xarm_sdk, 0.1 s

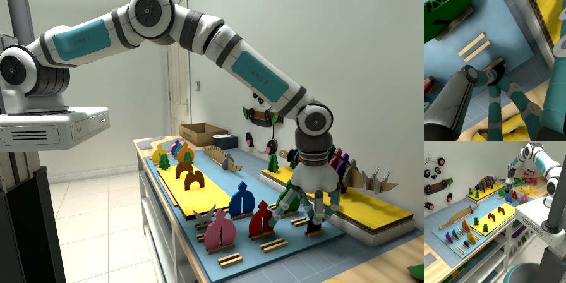R 751 -190 58, 15 4 -99, 28 -96 0, 2, tips 0 -9 145, 107 -34 134, 6 7 146, -6 7 146, -106 -35 135. Base. Camera 435 -670 371, 12 97 -22, 99 -13 -1
arm.set_servo_cartesian([750.7, -190.5, 57.8, 179.9, -8.8, 16.5])
arm.set_gripper_position(12)
arm.move_thumb(0.0, -9.1, 145.3)
arm.move_index(106.9, -34.5, 134.2)
arm.move_middle(5.7, 7.0, 146.0)
arm.move_ring(-6.0, 7.1, 146.0)
arm.move_little(-105.9, -34.5, 135.4)
base.move(0.0, 0.0, 0.0)

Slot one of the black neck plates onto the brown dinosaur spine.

arm.set_servo_cartesian([750.9, -190.4, 75.9, 179.9, -8.8, 16.5])
arm.set_gripper_position(34)
arm.move_thumb(0.0, 11.0, 131.3)
arm.move_index(100.9, -32.5, 138.8)
arm.move_middle(-6.5, -8.9, 132.8)
arm.move_ring(6.0, -7.9, 133.1)
arm.move_little(-101.6, -33.0, 138.5)
